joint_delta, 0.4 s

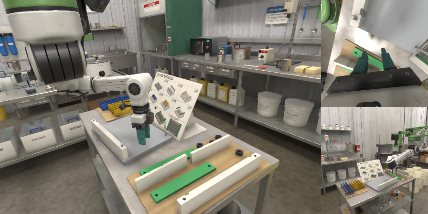R joints -90 68 107 135 -63 -94 1, 564 75 112, 0 0 -100, 75 66 0, 40. Torso joints 526. Base. Camera 301 -525 526, 46 79 -39, 84 -53 -7

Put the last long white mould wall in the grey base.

R713454451451507459207500 B500500500
